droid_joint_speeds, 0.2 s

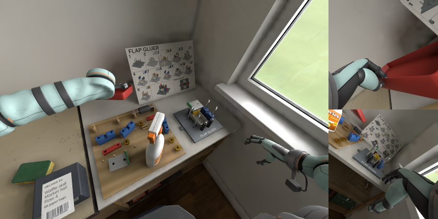R joints -67 46 47 141 75 -31 14, 235 -466 819, 17 -1 -98, 98 -8 18, 64, tips 13 1 105, 18 78 105, 4 77 105. L joints 94 32 -74 84 68 -109 129, 664 51 873, 24 9 -97, -90 -36 -25, 0, tips 0 -42 100, 17 -37 102, 5 -48 107. Torso joints 152. Base. Head -22 36. Camera 202 -34 1259, 58 -30 -76, -36 -93 9

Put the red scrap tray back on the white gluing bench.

[0.00, 0.00, 0.00, 0.00, 0.00, 0.00, 0.00, 0.21, 0.000, 0.000, 0.000, 0.000, 0.000, 0.000, 0.000, 0.000, 0.000, 0.00, -0.03, 0.00, -0.04, 0.02, -0.04, 0.03, 1.00, 0.000, 0.000, 0.000, 0.000, 0.000, 0.000, 0.000, 0.000, 0.000, 0.000, 0.000, 0.000, 0.00, 0.00, 0.00]
